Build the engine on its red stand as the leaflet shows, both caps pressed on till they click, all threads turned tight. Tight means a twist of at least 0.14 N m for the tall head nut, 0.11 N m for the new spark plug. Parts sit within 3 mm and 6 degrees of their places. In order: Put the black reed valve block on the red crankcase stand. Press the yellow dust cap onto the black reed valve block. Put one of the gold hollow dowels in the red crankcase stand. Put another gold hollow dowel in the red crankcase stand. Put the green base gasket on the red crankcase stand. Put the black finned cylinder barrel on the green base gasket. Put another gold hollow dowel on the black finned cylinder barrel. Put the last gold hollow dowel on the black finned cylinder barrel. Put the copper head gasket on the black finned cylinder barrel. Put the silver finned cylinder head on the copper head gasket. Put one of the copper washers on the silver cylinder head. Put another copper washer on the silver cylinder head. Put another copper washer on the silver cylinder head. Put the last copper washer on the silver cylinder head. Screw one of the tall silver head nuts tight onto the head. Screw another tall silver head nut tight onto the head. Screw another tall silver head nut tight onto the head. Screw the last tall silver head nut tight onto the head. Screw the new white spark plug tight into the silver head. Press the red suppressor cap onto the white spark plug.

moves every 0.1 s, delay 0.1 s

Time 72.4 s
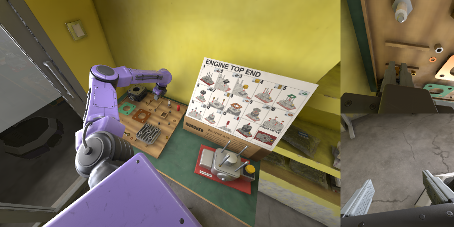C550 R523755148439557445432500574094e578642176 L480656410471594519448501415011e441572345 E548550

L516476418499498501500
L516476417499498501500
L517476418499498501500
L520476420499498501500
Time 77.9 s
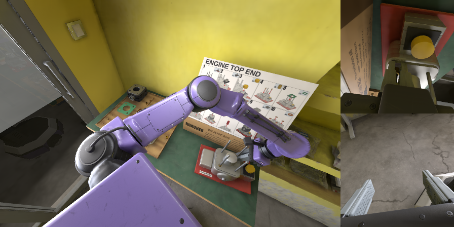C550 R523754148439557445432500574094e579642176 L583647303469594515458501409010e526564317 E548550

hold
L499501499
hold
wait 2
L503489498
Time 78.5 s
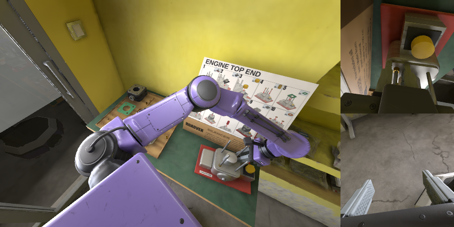C550 R523754148439557445432500574094e579642176 L583647302469594515459501409021e526564317 E548550

L506478496
L507466497
L504460498e497480497
L501449499e493474499
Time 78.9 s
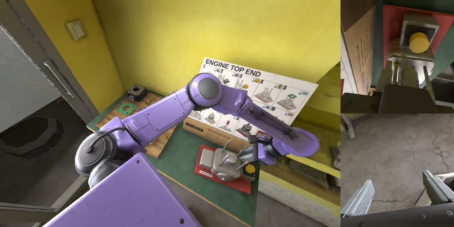C550 R523754148439557445432500574094e579642176 L585640302469594515458501409021e526561316 E548550

L500437500500500500518e490468498
L499426501e488463495
L496423502e486462494
L488433506499500500500
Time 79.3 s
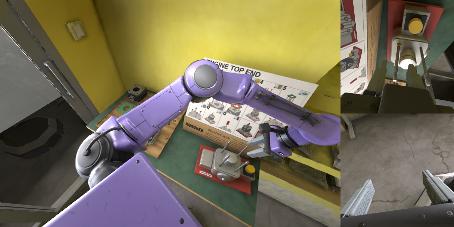C550 R523755148439557445432500574094e578642176 L585620302469594515458501409039e523552315 E548550

L476449512
L460473521499500499500
L446493528499501498500e447484542
L435509534498501497500
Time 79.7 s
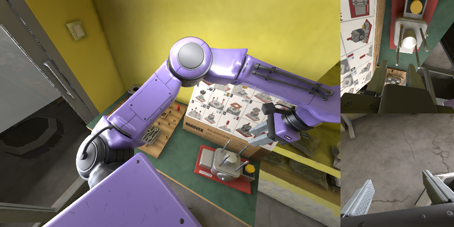C550 R523755149439557445432500574094e578642176 L577605306471594515458501409039e515540318 E548550

L430518537498501496500
L427522538498500496500e425509547
L426524537498500497500e422516542
L426524537498500497500e418522536
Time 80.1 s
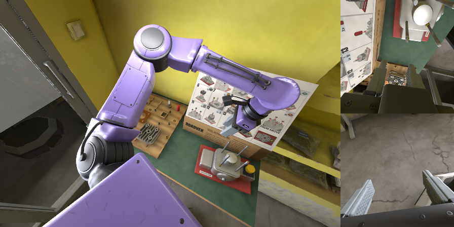C550 R523754148439557445432500574094e578642176 L555610317475596513457501409039e494539333 E548550

L426525537498501497500e415527528
L426525538498501497500e412533520
L426525537498501497500e409539511
L426525537498501497500e408546501
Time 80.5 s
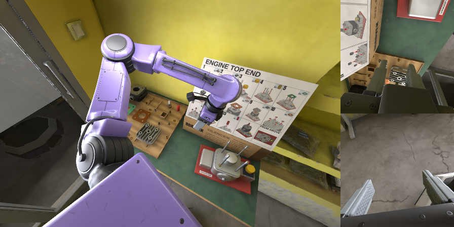C550 R523754148439557445432500574094e578642176 L532617330480597511457501410039e467547344 E548550

L426525537498501497500e408554490
L426525537498501497500
L426525537498500497500
L426525536498500497500
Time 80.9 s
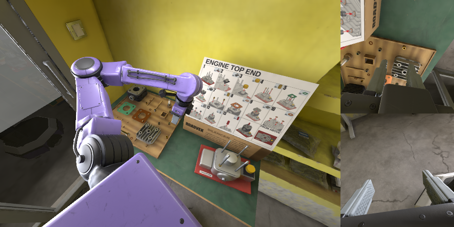C550 R523754148439557445432500574094e579642176 L509624342485598509456501410039e437563342 E548550

L426525537498500497500e434570446
L426525537498501497500e448565441
L426525537499501497500
L425525537499501498500
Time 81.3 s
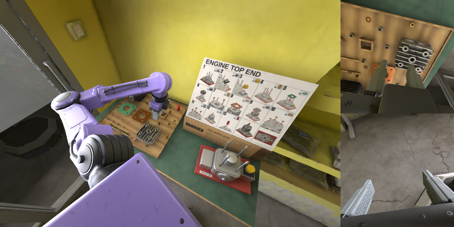C550 R523754148439557445432500574094e579642176 L486632354490599506456501410039e414586327 E548550

L425525537499500498500
L424525538498500498500e491543454
L425525538498500497500e499540462
L425526537498501497500e505536471
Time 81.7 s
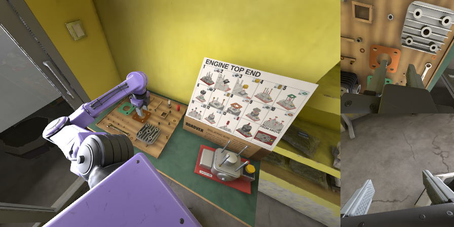C550 R523755148439557445432500574094e579642176 L462639366494600504455501411039e406602309 E548550

L426526537498501497500e504523481
L427525536499501497500e505516491
L429523535499500497500e506512499
L439520530499500498500e508510504
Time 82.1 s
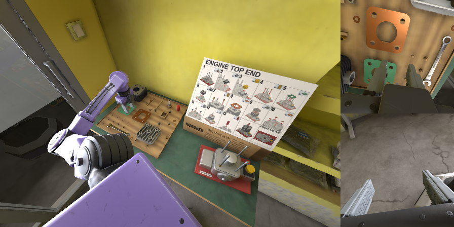C550 R523755148439557445432500574094e578642176 L439647378498600502454501411039e408611302 E548550

L451518524e508508506
L468521515500500500500e508509504
L481524509e508511501
L491520503
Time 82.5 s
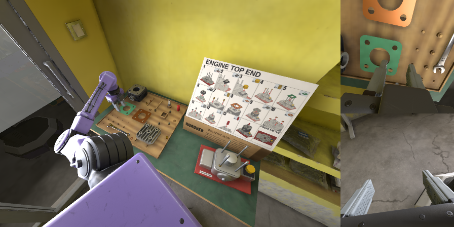C550 R523755148439557445432500574094e579642176 L424653386501600501455501411039e410614304 E548550

hold
hold
L500502500500500500500
L500501500
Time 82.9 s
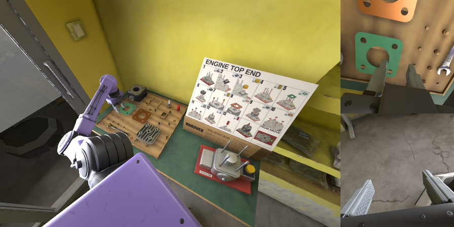C550 R523755148439557445432500574094e579642176 L423657386500600501455501411039e412616304 E548550

hold
hold
L501504504500501500500
L502508507499501500500e499494507
L502515508e498492507
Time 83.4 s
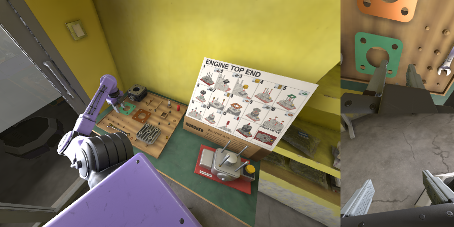C550 R523755148439557445432500574094e579642176 L423658387500600501454501411039e412616304 E548550

L501519505
L500520502
L500516500
L501510500
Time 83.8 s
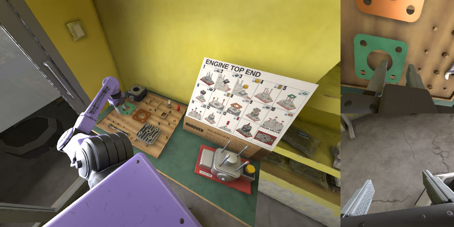C550 R523755148439557445432500574094e579642176 L423663388500600499454500411039e411615306 E548550

hold
hold
hold
hold
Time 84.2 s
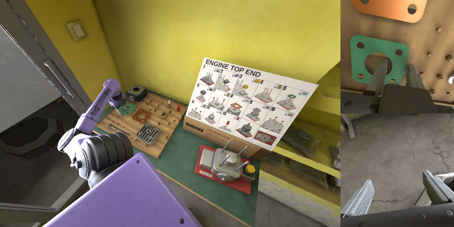C550 R523755148439557445432500574094e578642176 L424666388500600500454500411039e412615305 E548550

L500500500500501500495
hold
L500500500500500500495
hold
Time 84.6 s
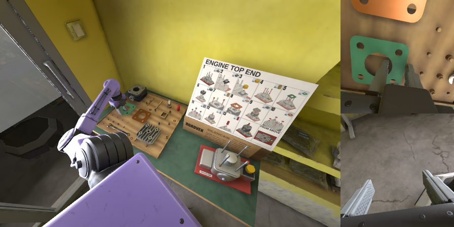C550 R523755148439557445432500574094e578642176 L424666389500600500453500412029e412615306 E548550

L500499500500500500495
hold
L500499500500500500495
hold
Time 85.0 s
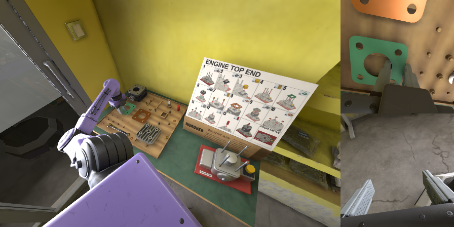C550 R523755148439557445432500574094e578642176 L424666389500600500453500412026e412615306 E548550

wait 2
L501488499
L504476497500499500500e495494499
L514472491500495500500e493493496
L526476483500491500500e493494493
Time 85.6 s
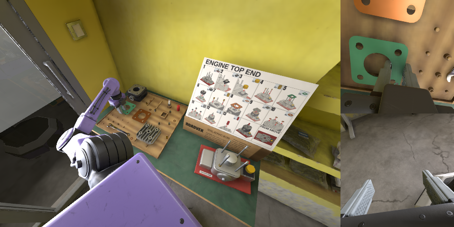C550 R523754148439557445432500574094e579642176 L424663388500600500454500411025e411614305 E548550

L543480474500485500500e490492489
L556479466499481500500e489490489
L565477459499478500500e487484493
L570476455499476499500e488479499
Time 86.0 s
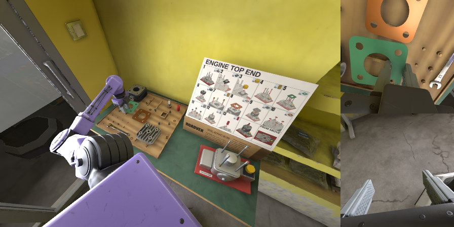C550 R523755148439557445432500574094e579642176 L435655382500600501466501406025e408612302 E548550

L572475454499475499500e489474506
L573475454499475499500e493472515
L574475454498475499500e498469525
L574475453498475499500e503469532
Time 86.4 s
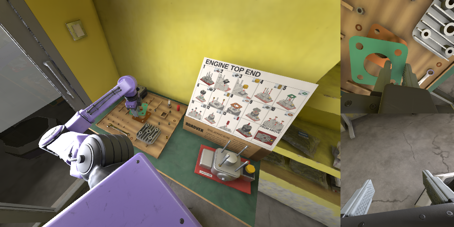C550 R523755148439557445432500574094e579642176 L457647368500600502492502400025e405605303 E548550

L574475453498475499500
L573475453499475499500
L573475453499475499500
L573475453499475499500
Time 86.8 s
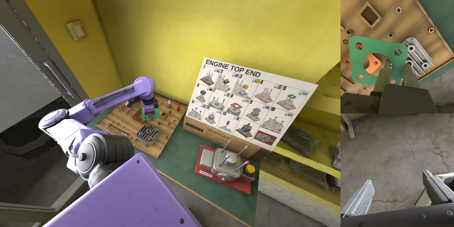C550 R523755148439557445432500574094e578642176 L481639354500600501520501402025e407594315 E548550

L573474454499475499500
L573474454499475499500
L573474454499475499500
L573474454499475499500
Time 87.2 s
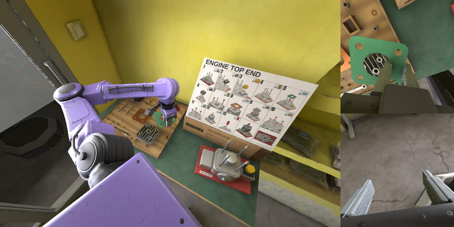C550 R523755148439557445432500574094e578642176 L504631339499600501546501411025e420578333 E548550

L573474454500474499500
L573474454500474499500
L573474453500474499500e588447506
L574474453499475498500e586453495
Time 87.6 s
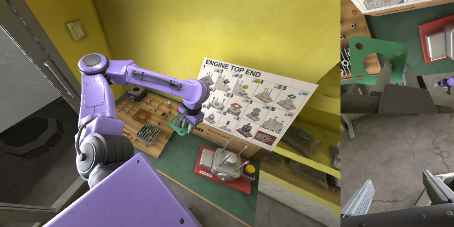C550 R523755148439557445432500574094e578642176 L527623325499600501568501427025e446559345 E548550

L573474454499476498500e583459486
L570475456499476498500e577464479
L561478462500479499500e565472476
L549484468500483499500
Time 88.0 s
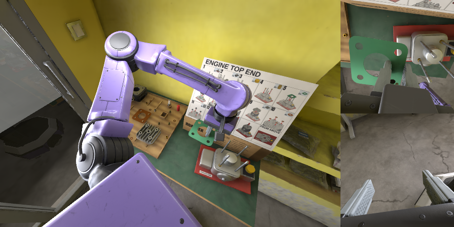C550 R523755148439557445432500574094e578642176 L549615311499600501585501448025e473544342 E548550

L533498479500489499500
L519510488
L509514495499497498500
hold
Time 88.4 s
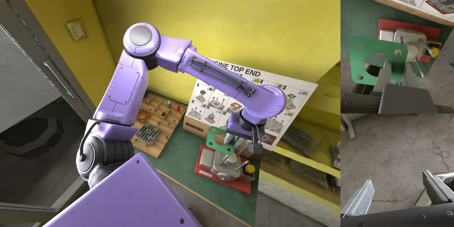C550 R523754149439557445432500574094e579642176 L562612303499600501592501462025e487539336 E548550

L501504500500499499500
hold
hold
hold
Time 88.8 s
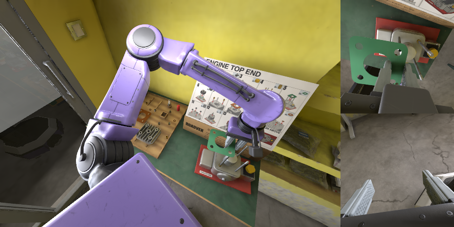C550 R523754148439557445432500574094e579642176 L563615302500600500593500463025e489540336 E548550

L505500498
L512500496
L525501490e525503491
L536502485e535505486
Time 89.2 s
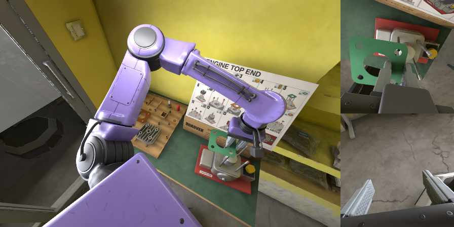C550 R523754148439557445432500574094e579642176 L564615301500600500593500463025e490540335 E548550

L540503483e538507484
L537505484
L525510489
L514516494
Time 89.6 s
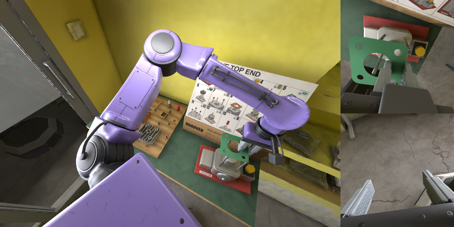C550 R523754148439557445432500574094e578642176 L575616297499600501593501463025e501541331 E548550

L506525498
L502532500e509516503
L501534500500501500500e508517504
L500533500e508517504
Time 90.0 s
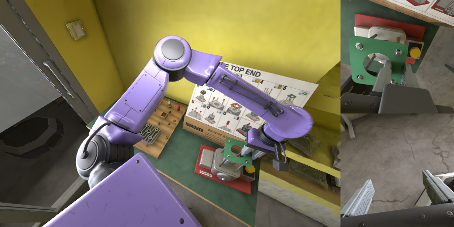C550 R523754148439557445432500574094e579642176 L579622296500600500593500463025e506544329 E548550

L500526500e506512502
L500518500e504509502
L500510499
L500504500
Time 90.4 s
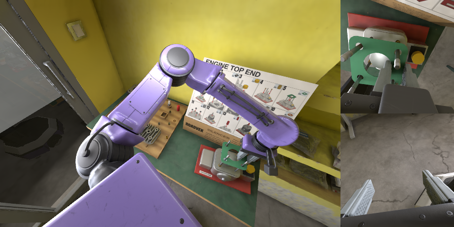C550 R523755148439557445432500574094e578642176 L579632295500600500593500462025e508549330 E548550

hold
hold
hold
L499503500
L499507500
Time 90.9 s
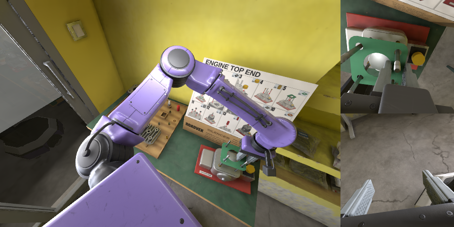C550 R523755148439557445432500574094e578642176 L579633295500600501593500462025e508550330 E548550

L499510499
L500510499
L500507500
hold
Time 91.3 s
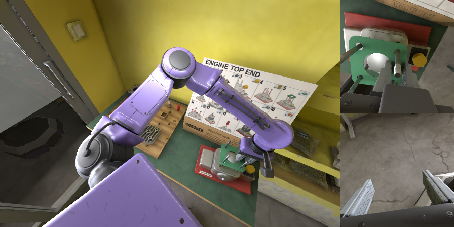C550 R523755148439557445432500574094e578642176 L579636295500600500593500462025e509551330 E548550

hold
hold
L500500500499499500510
L500500500499499500509
hold
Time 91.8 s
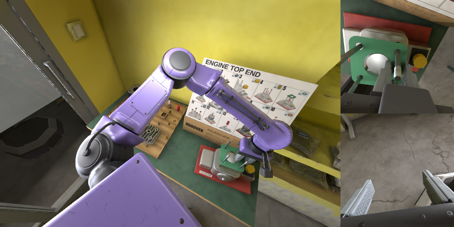C550 R523755148439557445432500574094e578642176 L579637295500600500593500462034e509551330 E548550

L500500500500500500500
hold
hold
L500493500
L500484500
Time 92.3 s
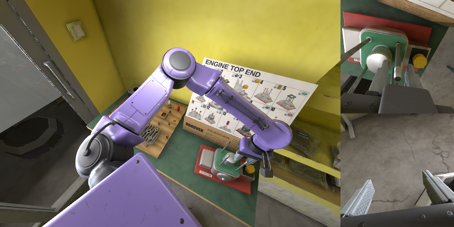C550 R523755148439557445432500574094e578642176 L579637295500600500593500463034e509551330 E548550

L500468500e492486499
L499453500e488480498
L497439502e484475497
L494433505500500500514e480471497
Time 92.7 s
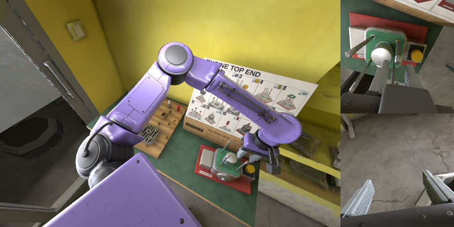C550 R523755148439557445432500574094e578642176 L579626295500600500593500463034e507548330 E548550

L486440513e473475502
L476454524500501500500e465482510
L463475537e454493520
L452492548e445503527
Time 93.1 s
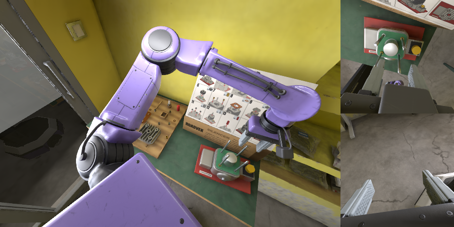C550 R523755149439557445432500574094e578642176 L574608300501600500593499462048e499539331 E548550

L445505556500501501500e437511530
L441511559e433517528
L440513560500502501500e430522523
L439514560e429526518
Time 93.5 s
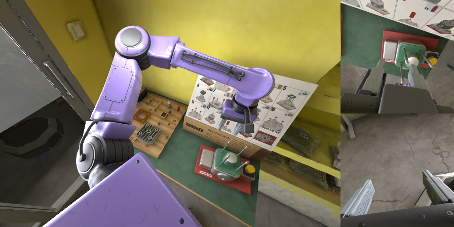C550 R523755148439557445432500574094e578642176 L558608317501600500592499462048e480541339 E548550

L439514560e430529512
L439514561500501501500e432532507
L439514560e434534501
L439515560500501501500e438536496
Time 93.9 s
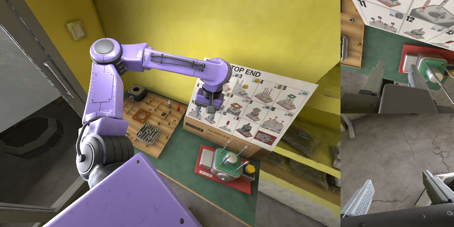C550 R523755148439557445432500574094e578642176 L539612337501600499592499460048e457550344 E548550

L439515560501501501500e443538492
L439514561501502501500
L439514561
L438514561
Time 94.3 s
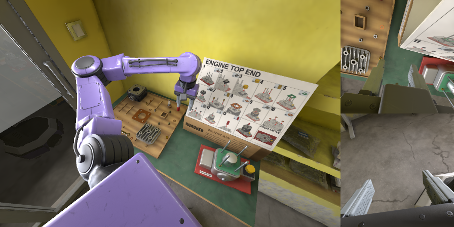C550 R523755148439557445432500574094e579642176 L520616356502600500591498459048e438562343 E548550

L439515561500501501500
L438515560
L439514561500501501500
L438514561501501501500
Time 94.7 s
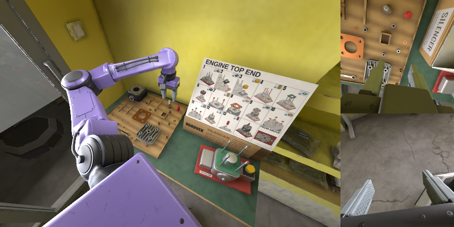C550 R523755148439557445432500574094e578642176 L501621375502600499591498458048e426572338 E548550

L438514561501501501500
L438515560501501501500
L438514561
L438514561501501501500
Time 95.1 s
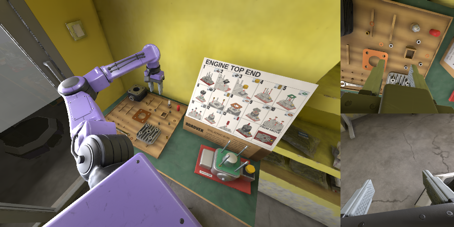C550 R523755148439557445432500574094e578642176 L481625394502600499590498456048e422576335 E548550

L439514561501502501500
L440514559
L445513554
L452513547
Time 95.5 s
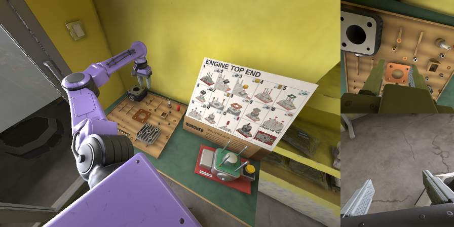C550 R523755148439557445432500574094e578642176 L463629413502600498589498455048e426574337 E548550

L465520535
L476529524
L487533513
L493531507
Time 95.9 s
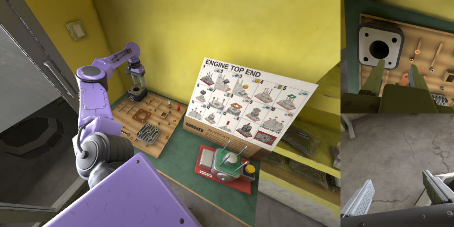C550 R523755148439557445432500574094e578642176 L452636424502600499589498455048e435570342 E548550

L497521503501501501500
hold
hold
hold
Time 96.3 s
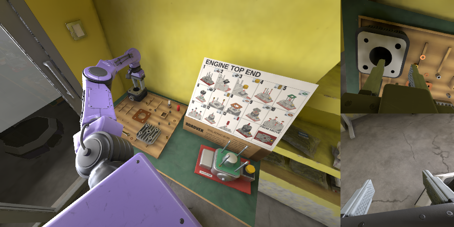C550 R523755148439557445432500574094e578642176 L451643425501600499589499454048e438572344 E548550

hold
L500507500
L501514500500500501500
L501521500
L502524500e504509501
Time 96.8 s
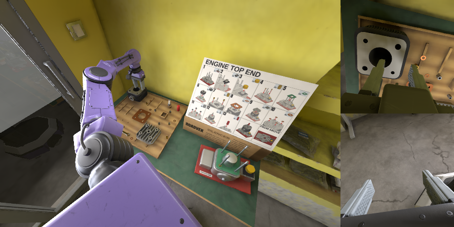C550 R523755148439557445432500574094e578642176 L451644425500600499589499454048e438572344 E548550

L501524500
L501522500
L500517500
L500512500
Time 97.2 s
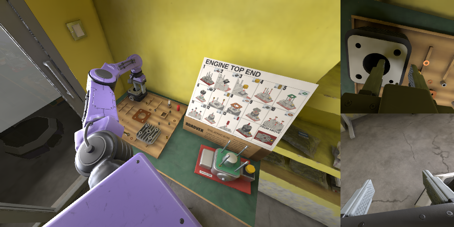C550 R523754148439557445432500574094e579642176 L451652425500600499589500454048e440575345 E548550

L500507500501500500500
hold
hold
hold
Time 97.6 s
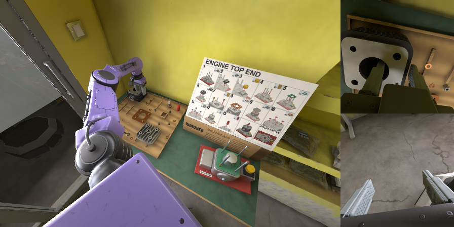C550 R523754148439557445432500574094e579642176 L451655425500600500589500454048e441576345 E548550

hold
L500500500500500500460
L500500500500500500460
L500500500500500500464
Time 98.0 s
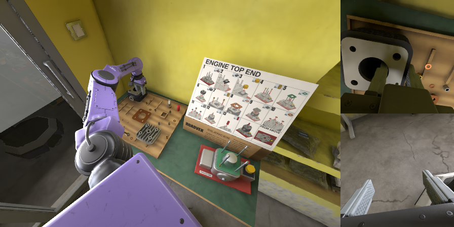C550 R523754148439557445432500574094e579642176 L451655425500600500589500454035e441576345 E548550

hold
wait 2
L501487498
L503476495
L509470486
